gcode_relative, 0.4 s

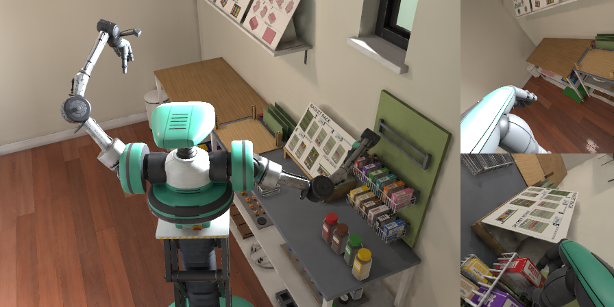R 303 -758 334, 8 -41 -91, 91 40 -10, 12, tips 14 28 124, 15 65 125, 7 45 63, -10 42 56, -22 42 51. L 393 267 793, 0 0 -100, -100 0 0, 96, tips 15 12 123, 21 -106 124, 4 -106 125, -13 -107 122, -28 -104 102. Base. Camera -1250 -210 1543, 80 3 -60, 1 -100 -4

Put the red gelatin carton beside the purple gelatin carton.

T1 G91 G1 X0.0 Y0.0 Z0.0 A0.0 B0.0 C0.0 S17.2
T1 M100 (thumb) -0.2 -16.0 3.2
T1 M100 (index) -1.9 16.0 4.2
